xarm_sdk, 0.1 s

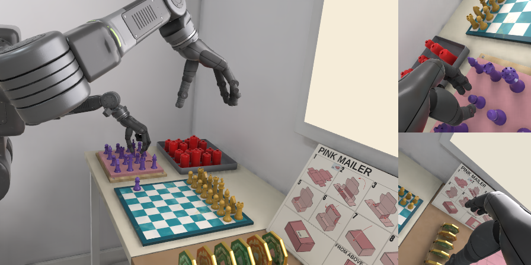R 433 -343 412, 5 0 -100, 100 0 5, 96, tips 15 -12 123, 21 106 124, 4 106 125, -13 107 122, -28 104 102. L 459 279 78, 4 -3 -100, -87 49 -5, 24, tips 15 -27 125, 23 -66 126, 7 -66 125, -10 -40 66, -22 -39 60. Base. Camera 88 -1032 565, 42 86 -28, 91 -42 7
right.set_servo_cartesian([433.1, -343.2, 411.9, 177.2, 0.0, 90.0])
right.set_gripper_position(850)
right.move_thumb(15.0, -12.0, 123.1)
right.move_index(21.1, 105.6, 124.2)
right.move_middle(4.0, 106.3, 125.3)
right.move_ring(-12.5, 106.7, 121.6)
right.move_little(-28.1, 104.4, 102.2)
left.set_servo_cartesian([459.3, 278.5, 78.0, -177.3, -0.1, -119.3])
left.set_gripper_position(213)
left.move_thumb(15.0, -27.2, 124.6)
left.move_index(23.3, -66.3, 125.8)
left.move_middle(6.7, -66.3, 125.5)
left.move_ring(-9.6, -40.3, 66.1)
left.move_little(-21.5, -39.1, 59.5)
base.move(0.0, 0.0, 0.0)

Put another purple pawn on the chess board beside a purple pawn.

right.set_servo_cartesian([433.2, -343.1, 411.9, 177.2, -0.1, 90.0])
right.move_thumb(14.9, -12.0, 123.1)
left.set_servo_cartesian([459.6, 277.7, 59.6, -177.3, -0.1, -119.2])
left.set_gripper_position(198)
left.move_thumb(15.1, -28.8, 124.6)
left.move_index(23.3, -64.3, 125.8)
left.move_middle(6.7, -64.7, 125.5)
left.move_ring(-9.6, -40.2, 66.2)
left.move_little(-21.4, -39.2, 59.6)
